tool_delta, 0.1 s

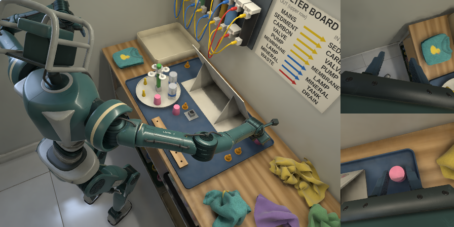R 504 979 610, 51 82 27, 48 -1 -88, 40. L -449 786 1095, 1 91 42, 100 0 -2, 59. Base. Camera 1877, 5 80 60, 100 -6 0

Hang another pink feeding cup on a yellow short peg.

R500500500500500500485 L500500500500500500501 B500500500
